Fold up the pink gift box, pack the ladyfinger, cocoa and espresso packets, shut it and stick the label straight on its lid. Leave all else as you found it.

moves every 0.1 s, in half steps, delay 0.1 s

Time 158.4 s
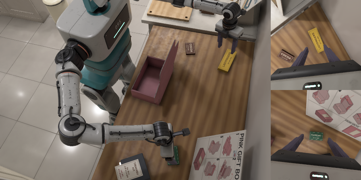C560 R518754317521598501499501400110e433665313 L604751454512599496576488437070e539701504

R502522494e512504502 L533528497495466507500
R501522496e512504502 L520538498497484503500
R503512499 L508528501
hold
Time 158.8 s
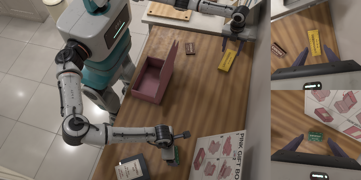C560 R519758316521598500499500400110e434666313 L609758453508600495586490451070e540700497

R498500499 L502500501501500498500
hold
hold
R498526499500498500500 L501524498
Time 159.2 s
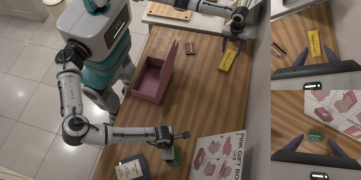C560 R519758316521598500499500400110e434666313 L609758453509599495586490451070e540700497

R496550501500496500500 L502550501
R496556501500496500500 L502558501
R498550499500496500500 L503550499
R498544499 L500544500
